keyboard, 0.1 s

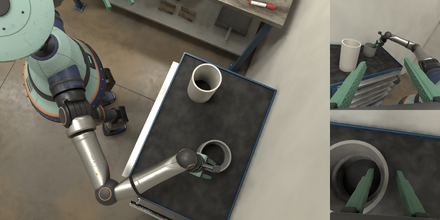R 191 1108 -46, 49 85 -20, -37 0 -93, 46. L -150 838 527, 43 16 -89, -78 -43 -45, 80. Camera 2145, 1 98 18, 100 -1 0

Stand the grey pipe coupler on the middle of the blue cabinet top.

R> x39
